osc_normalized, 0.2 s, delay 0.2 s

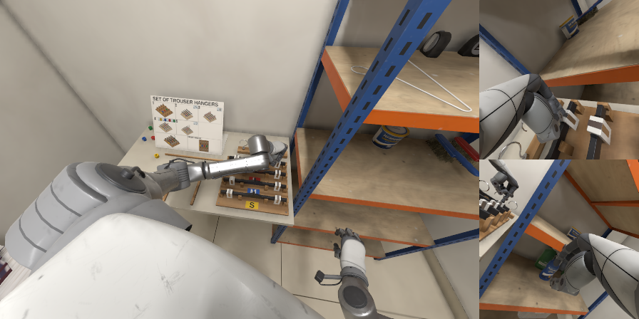R 445 -188 923, 49 5 -87, 87 7 50, 26, tips 15 30 134, 25 71 135, 6 72 136, -11 72 131. L 674 164 936, 18 -7 -98, -92 35 -19, 0, tips 22 -48 87, 19 -51 134, 7 -47 80, -10 -43 71. Base. Head 33 51. Camera 115 40 1594, 53 34 -78, 55 -84 0

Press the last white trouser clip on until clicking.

[0.004, 0.000, -0.002, 0.000, 0.000, 0.000, 0.50, 0.000, 0.000, 0.000, 0.000, 0.000, 0.000, 0.000, 0.000, 0.000, 0.000, 0.000, 0.000, 0.007, -0.002, -0.008, 0.000, 0.000, 0.000, 1.00, 0.000, 0.000, 0.000, 0.000, 0.000, 0.000, 0.000, 0.000, 0.000, 0.000, 0.000, 0.000, 0.000, 0.000, 0.000, 0.000, 0.000]
